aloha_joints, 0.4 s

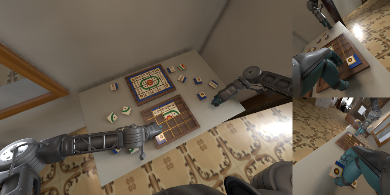R joints 63 91 -98 86 132 -73 -126, 310 -532 61, 0 2 -100, -21 98 2, 46, tips 15 15 124, 23 76 125, 7 76 125, -10 41 58. L joints 62 27 -103 123 41 -54 27, 263 -70 61, -1 7 -100, -17 98 7, 59, tips 15 -10 124, 24 -84 126, 7 -84 126, -10 -40 66. Torso joints 373. Base. Head -19 67. Camera 215 -19 733, 37 -13 -92, -33 -95 0
[1.087, 0.465, -1.796, 2.148, 0.715, -0.935, 0.466, 0.61, 0.015, -0.010, 0.124, 0.024, -0.084, 0.126, 0.007, -0.084, 0.126, -0.010, -0.040, 0.066, 1.102, 1.585, -1.707, 1.493, 2.295, -1.281, -2.196, 0.48, 0.015, 0.015, 0.124, 0.023, 0.076, 0.125, 0.007, 0.076, 0.125, -0.010, 0.041, 0.058, 0.373, 0.000, 0.000, 0.000, -0.333, 1.169]

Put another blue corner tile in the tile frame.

[1.111, 0.630, -1.779, 2.162, 0.761, -0.850, 0.408, 0.61, 0.015, -0.010, 0.124, 0.024, -0.083, 0.126, 0.006, -0.084, 0.126, -0.010, -0.040, 0.065, 1.079, 1.642, -1.708, 1.636, 2.385, -1.044, -1.973, 0.33, 0.015, 0.023, 0.123, 0.023, 0.071, 0.125, 0.007, 0.073, 0.125, -0.010, 0.042, 0.057, 0.373, 0.000, 0.000, 0.000, -0.332, 1.169]
